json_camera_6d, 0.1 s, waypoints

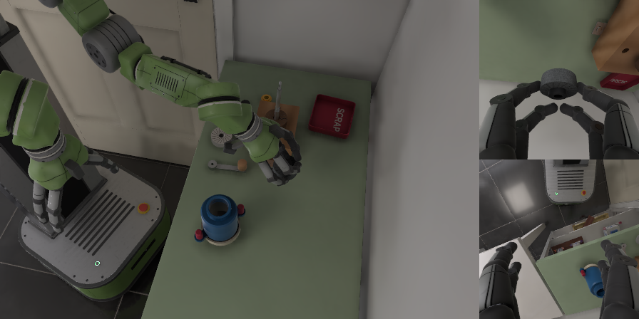R -299 61 772, 1 54 84, 53 -71 45, 126, tips 18 -74 147, 18 74 147, -18 74 147, -18 -74 147. L 115 9 922, 61 46 65, 7 -85 53, 50, tips 18 32 146, 18 -34 146, -18 -9 141, -18 9 141. Base. Camera 918, 0 -54 -84
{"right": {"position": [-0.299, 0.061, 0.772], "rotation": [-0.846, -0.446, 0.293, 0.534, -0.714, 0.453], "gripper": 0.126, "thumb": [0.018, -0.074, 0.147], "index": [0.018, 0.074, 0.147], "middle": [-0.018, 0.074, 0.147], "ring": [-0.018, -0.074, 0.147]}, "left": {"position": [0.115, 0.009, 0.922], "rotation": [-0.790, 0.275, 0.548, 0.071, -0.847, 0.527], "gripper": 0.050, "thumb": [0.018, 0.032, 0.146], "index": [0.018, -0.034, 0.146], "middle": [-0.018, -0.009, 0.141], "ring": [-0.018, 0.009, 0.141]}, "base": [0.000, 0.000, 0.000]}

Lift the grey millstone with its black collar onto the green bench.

{"right": {"position": [-0.300, 0.061, 0.772], "rotation": [-0.846, -0.446, 0.293, 0.534, -0.714, 0.453], "gripper": 0.126, "thumb": [0.018, -0.074, 0.147], "index": [0.018, 0.074, 0.147], "middle": [-0.018, 0.074, 0.147], "ring": [-0.018, -0.074, 0.147]}, "left": {"position": [0.114, 0.054, 0.983], "rotation": [-0.788, 0.266, 0.555, 0.091, -0.841, 0.533], "gripper": 0.035, "thumb": [0.018, 0.013, 0.142], "index": [0.018, -0.008, 0.140], "middle": [-0.018, -0.009, 0.141], "ring": [-0.018, 0.008, 0.140]}, "base": [0.001, 0.000, -0.001]}
